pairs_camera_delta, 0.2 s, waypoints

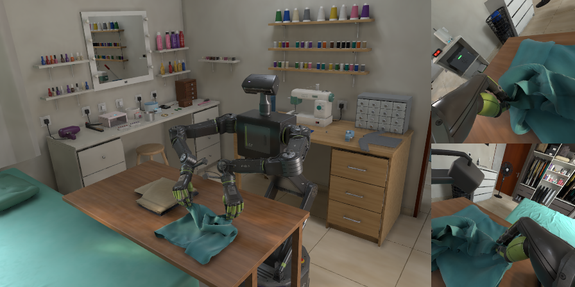R -121 274 1537, 25 97 -5, -47 8 -88, 2, tips 17 36 124, 23 51 126, 4 54 124, -12 44 120, -27 49 110. L 59 323 1497, -3 95 32, -31 -31 90, 0, tips 15 -37 125, 22 -50 125, 8 -50 127, -13 -47 121, -28 -49 109. Base. Camera 1644, -5 -94 -34

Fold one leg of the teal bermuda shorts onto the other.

R: position x=+0 y=-8 z=-1 grip=-1 thumb thumb_x=+2 thumb_y=+28 thumb_z=-13 index index_x=-3 index_y=-19 index_z=-8 middle middle_x=+0 middle_y=-5 middle_z=-3 ring ring_x=+0 ring_y=+0 ring_z=+0 little little_x=+0 little_y=+1 little_z=+0 | L: position x=-1 y=-8 z=-8 rotation rx=+0.0 ry=+0.7 rz=+0.4 thumb thumb_x=+3 thumb_y=-32 thumb_z=-15 index index_x=-3 index_y=+16 index_z=-8 middle middle_x=-3 middle_y=+10 middle_z=-5 ring ring_x=+0 ring_y=-1 ring_z=+1 little little_x=+0 little_y=+0 little_z=+0 | base forward=-1 left=+0 turn_left=+0.0
